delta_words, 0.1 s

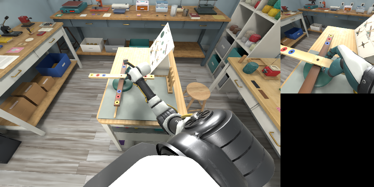R -103 568 612, -57 82 2, 3 -1 100, 30, tips 15 24 124, 23 68 125, 7 68 125, -10 43 56, -22 41 51. Base. Head -37 52. Camera 668, 0 79 62, 100 0 0

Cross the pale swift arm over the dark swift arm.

R down 6 near 1 tipaway 0 close 15t504539484i498480493m499482492r500499500l500500500 B500500500
